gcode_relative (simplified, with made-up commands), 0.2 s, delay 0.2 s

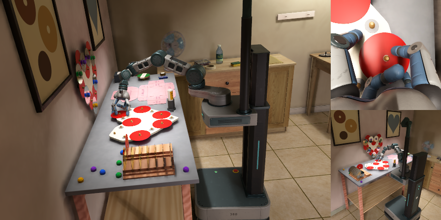R 721 -19 26, 15 51 -84, 81 -56 -20, 130, tips 0 -76 158, 29 0 157, 0 73 157, 24 0 98. Base. Camera 240 1659 793, 9 -91 -41, -99 -6 -9

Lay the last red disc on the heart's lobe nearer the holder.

G91 G1 X3.4 Y-2.4 Z9.9 A0.0 B0.0 C0.0 S130.5
